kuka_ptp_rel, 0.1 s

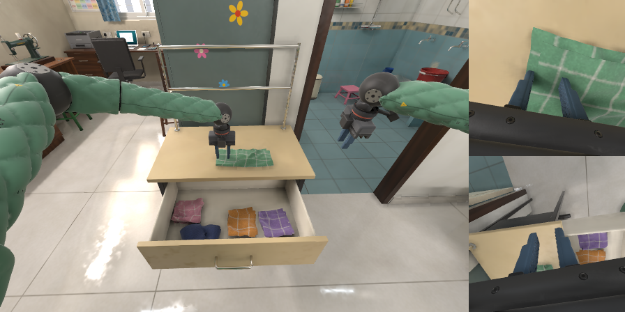R joints 95 70 -92 118 -96 84 -43, 705 -391 972, 20 1 -98, -98 -3 -20, 25. L joints 99 26 -116 92 98 -68 63, 822 51 814, 0 0 -100, 0 -100 0, 38. Torso joints 597. Base. Head 0 39. Camera 148 -3 1366, 77 0 -64, 0 -100 0

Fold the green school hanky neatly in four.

R: PTP_REL {A1 -0.01, A2 -0.04, A3 -0.01, A4 -0.06, A5 0.01, A6 0.00, A7 -0.02}
L: PTP_REL {A1 -0.02, A2 -0.02, A3 0.01, A4 -0.07, A5 0.03, A6 -0.02, A7 -0.05}
